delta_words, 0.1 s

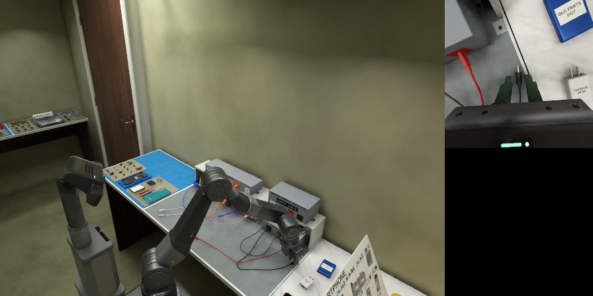R 333 986 908, 23 97 12, 47 0 -88, 24. Base. Camera 1013, 0 43 90, 100 -1 0

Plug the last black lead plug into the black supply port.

R left 1 down 4 B500500500
